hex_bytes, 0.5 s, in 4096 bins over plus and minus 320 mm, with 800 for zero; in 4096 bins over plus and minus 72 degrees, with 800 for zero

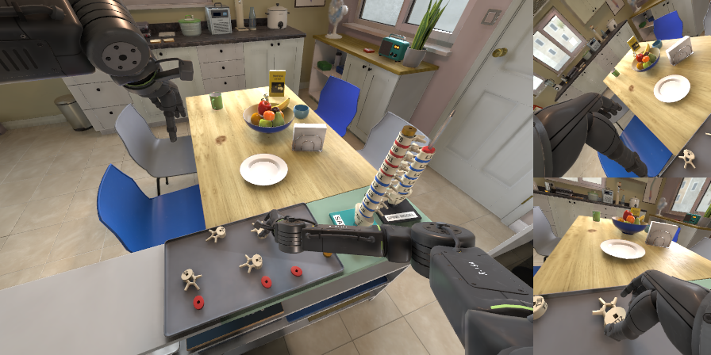R -9 606 391, -49 86 13, 27 1 96, 32, tips 12 9 105, 13 70 105, 5 36 62, -8 34 55, -18 33 50. L -189 229 398, 0 100 0, 14 0 -99, 81, tips 13 10 103, 18 -89 104, 3 -90 105, -11 -90 102, -24 -88 86. Base. Head -8 44. Camera 663, 0 70 72, 100 0 0

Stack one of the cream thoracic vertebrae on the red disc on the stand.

7A98018917F3803814B048008228008007E1800800800800800800800800800800800800800800800800000800800800800800800800800800800800800800800800800800800800800
